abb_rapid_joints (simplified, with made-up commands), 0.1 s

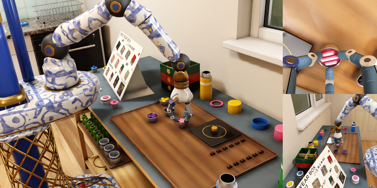R joints 42 55 5 89 -7 36 -124, 461 -328 48, 0 -1 -100, 0 100 -1, 36, tips 0 -26 146, 24 13 146, -23 12 146. Torso joints 556. Base. Camera -187 -1277 725, 40 81 -43, 88 -47 -8
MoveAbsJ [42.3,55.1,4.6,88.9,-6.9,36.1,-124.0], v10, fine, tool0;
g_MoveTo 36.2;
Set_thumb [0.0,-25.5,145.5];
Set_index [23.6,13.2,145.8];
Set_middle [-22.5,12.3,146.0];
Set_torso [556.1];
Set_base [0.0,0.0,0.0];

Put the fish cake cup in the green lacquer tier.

MoveAbsJ [42.4,54.1,4.7,89.2,-6.9,36.8,-124.0], v40, fine, tool0;
g_MoveTo 21.5;
Set_thumb [0.0,-19.1,143.5];
Set_index [12.1,7.1,141.8];
Set_middle [-11.0,6.3,141.6];
